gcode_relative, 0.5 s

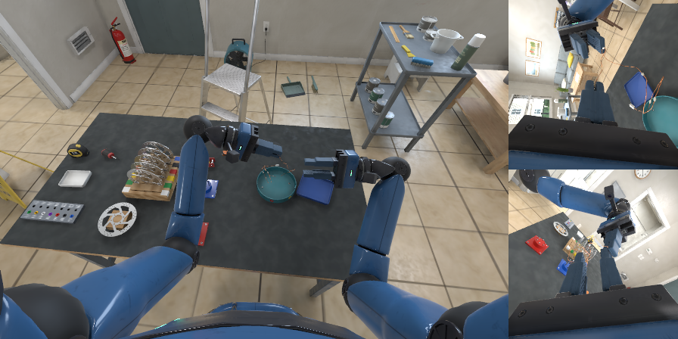R 480 -133 1144, 5 100 -6, 50 2 87, 24. L 526 -47 1155, 0 -94 -34, -14 34 -93, 2. Base. Camera 104 2 1642, 59 2 -81, 4 -100 0

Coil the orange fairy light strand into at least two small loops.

T1 G91 G1 X23.4 Y-0.4 Z-6.6 A-2.3 B17.6 C-3.5 S23.9
T2 G91 G1 X0.1 Y0.0 Z-0.3 A0.0 B0.0 C0.0 S0.2
